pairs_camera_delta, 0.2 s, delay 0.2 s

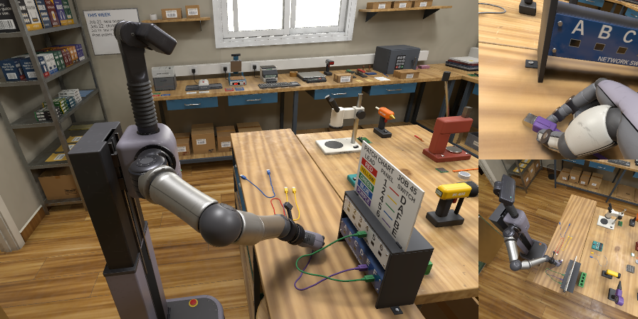R 256 282 987, 26 46 85, 92 15 -37, 2, tips 13 28 104, 13 48 106, 6 37 54, -8 34 49. Base. Camera 737, -4 -88 -47

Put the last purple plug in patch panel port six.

position x=+0 y=-40 z=-46 rotation rx=+0.3 ry=+5.6 rz=+3.6 grip=-2 thumb thumb_x=+1 thumb_y=+11 thumb_z=-3 index index_x=+2 index_y=-12 index_z=-4 middle middle_x=+0 middle_y=+1 middle_z=-2 ring ring_x=+0 ring_y=+1 ring_z=-2 | base forward=+0 left=+0 turn_left=+0.0
